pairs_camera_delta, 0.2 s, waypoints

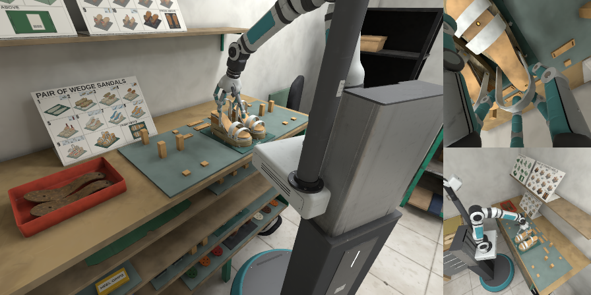R 14 -197 1068, -22 71 66, -66 -61 44, 93, tips 0 -119 127, 41 -14 153, 13 18 146, -13 18 147, -40 -14 153. Base. Camera 543, 2 -86 -51

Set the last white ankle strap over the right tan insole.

position x=+0 y=+8 z=+4 rotation rx=+0.2 ry=+0.0 rz=+0.1 grip=-1 index index_x=-7 index_y=+0 index_z=-1 middle middle_x=+0 middle_y=+0 middle_z=+0 ring ring_x=+0 ring_y=+0 ring_z=+0 little little_x=+8 little_y=+1 little_z=-1
